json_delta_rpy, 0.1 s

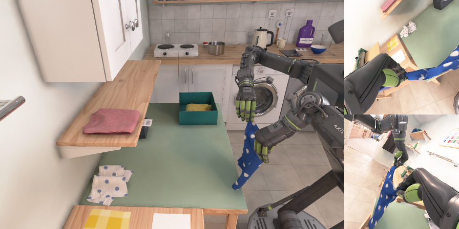R 381 33 1120, 1 50 -86, 19 85 50, 0, tips 15 40 124, 21 51 126, 4 48 125, -13 46 122, -28 49 109. L 386 244 1109, -2 1 -100, -100 -1 2, 0, tips 15 -42 124, 22 -53 126, 5 -44 124, -12 -47 122, -28 -49 110. Base. Camera 648 851 1625, 6 -86 -51, -100 -5 -3

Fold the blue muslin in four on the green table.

{"right": {"position": {"x": -8.8, "y": -0.9, "z": -2.1}, "rotation": {"roll": 0.4, "pitch": 0.1, "yaw": 0.5}}, "left": {"position": {"x": -7.8, "y": 0.0, "z": -3.0}, "rotation": {"roll": -0.2, "pitch": 1.3, "yaw": 0.5}}}
